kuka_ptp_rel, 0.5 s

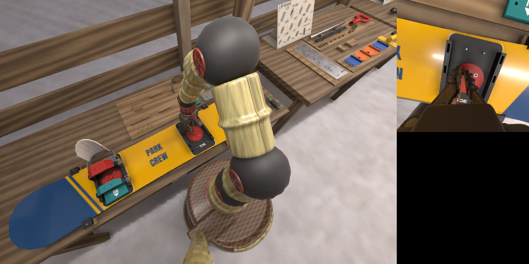R joints 11 -2 43 113 0 26 -22, 420 -76 64, 1 0 -100, 18 -98 0, 7. Torso joints 222. Base. Camera 28 152 867, 38 -28 -88, -59 -81 0

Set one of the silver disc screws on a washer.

PTP_REL {A1 -0.03, A2 0.87, A3 0.60, A4 -0.46, A5 0.01, A6 -1.01, A7 0.02}
GRIP(0.0)
